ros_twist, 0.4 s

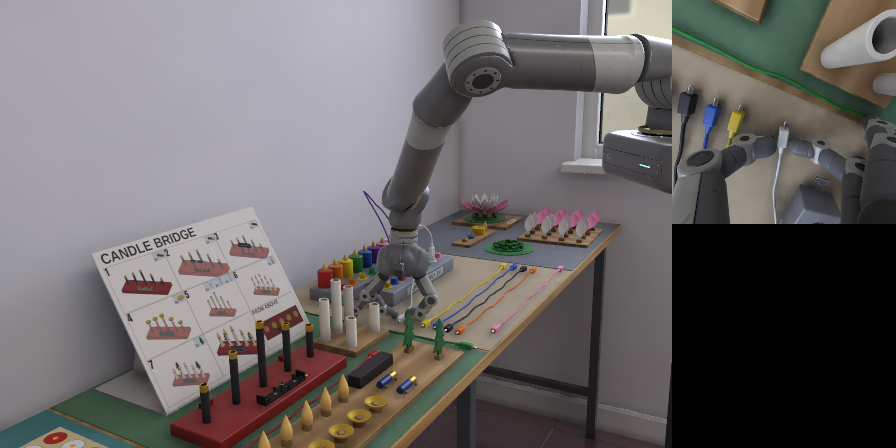R 527 -235 8, 5 -1 -100, 94 -33 5, 14, tips 0 -21 158, 30 107 170, 0 16 160, -30 107 170. Base. Camera 798 1182 570, -9 -97 -23, -99 10 -4

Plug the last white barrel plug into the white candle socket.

twist: {linear: {x: 0.003, y: 0.015, z: 0.001}, angular: {x: 0.00, y: 0.00, z: 0.00}}
gripper: {position: 0.014}
thumb: {thumb_x: 0.000, thumb_y: 0.000, thumb_z: 0.000}
index: {index_x: 0.000, index_y: -0.007, index_z: 0.002}
middle: {middle_x: 0.000, middle_y: 0.000, middle_z: 0.000}
ring: {ring_x: 0.000, ring_y: 0.000, ring_z: 0.003}
cmd_vel: {linear: {x: 0.000, y: 0.000}, angular: {z: 0.000}}
